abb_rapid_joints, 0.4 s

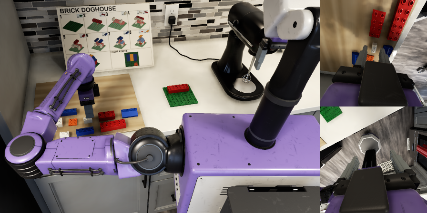R joints 169 35 48 110 4 -110 86, 360 -149 327, 0 0 -100, 0 -100 0, 94. L joints 144 98 41 113 -54 -119 -18, 401 463 65, 1 0 -100, -97 -24 0, 37. Torso joints 765. Base. Camera -325 270 795, 72 -7 -69, -4 -100 7
T_ROB_R: MoveAbsJ [169.5,35.5,48.0,110.1,4.5,-110.1,85.7], vmax, fine, tool0;
T_ROB_R: g_MoveTo 94.0;
T_ROB_L: MoveAbsJ [143.8,98.3,41.3,113.1,-53.7,-119.3,-17.8], vmax, fine, tool0;
T_ROB_L: g_MoveTo 36.6;
Set_torso [764.7];
Set_base [0.0,0.0,0.0];

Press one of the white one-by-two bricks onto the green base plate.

T_ROB_R: MoveAbsJ [169.5,35.4,48.0,110.2,4.4,-110.0,85.8], vmax, fine, tool0;
T_ROB_L: MoveAbsJ [143.5,100.6,41.3,112.7,-55.3,-120.3,-19.3], vmax, fine, tool0;
